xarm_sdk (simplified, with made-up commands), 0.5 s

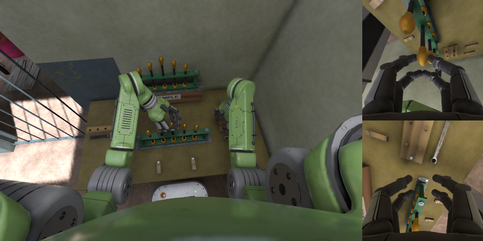R 409 -250 160, -1 1 -100, -95 -31 0, 40, tips 18 -28 147, 18 28 146, -18 28 146, -18 -28 146. L 385 -14 240, -26 -51 -82, 89 -46 1, 19, tips 19 17 146, 18 -18 146, -18 -6 142, -18 5 142. Base. Camera 93 -8 888, 43 -5 -90, -11 -99 0
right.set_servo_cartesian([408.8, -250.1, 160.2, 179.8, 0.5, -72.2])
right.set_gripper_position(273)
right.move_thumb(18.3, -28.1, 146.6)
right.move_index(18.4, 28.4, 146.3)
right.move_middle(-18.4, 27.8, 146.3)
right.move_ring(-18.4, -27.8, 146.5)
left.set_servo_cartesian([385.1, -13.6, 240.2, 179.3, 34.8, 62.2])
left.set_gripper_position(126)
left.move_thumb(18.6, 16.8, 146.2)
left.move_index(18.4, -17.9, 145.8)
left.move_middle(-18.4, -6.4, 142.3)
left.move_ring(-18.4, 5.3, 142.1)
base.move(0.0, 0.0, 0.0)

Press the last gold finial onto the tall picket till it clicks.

right.set_servo_cartesian([407.8, -250.1, 160.6, 179.8, 0.5, -72.2])
right.set_gripper_position(271)
right.move_index(18.4, 28.5, 146.5)
right.move_middle(-18.4, 27.3, 146.4)
right.move_ring(-18.4, -28.3, 146.2)
left.set_servo_cartesian([383.0, -13.0, 218.5, 179.5, 34.8, 62.4])
left.set_gripper_position(11)
left.move_thumb(18.9, -12.4, 130.8)
left.move_index(18.4, 21.1, 123.3)
left.move_middle(-18.4, 20.0, 125.1)
left.move_ring(-18.4, -20.3, 124.8)
